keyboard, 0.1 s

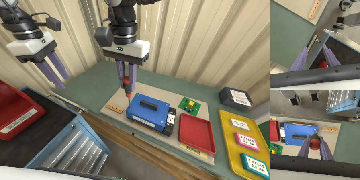R -28 240 260, 0 100 0, -89 0 46, 29. L -301 241 294, 1 100 1, 21 0 -98, 54. Base. Head 8 45. Camera 498, 0 71 71, 100 0 0

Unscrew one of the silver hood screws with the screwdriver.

R> q13 x29
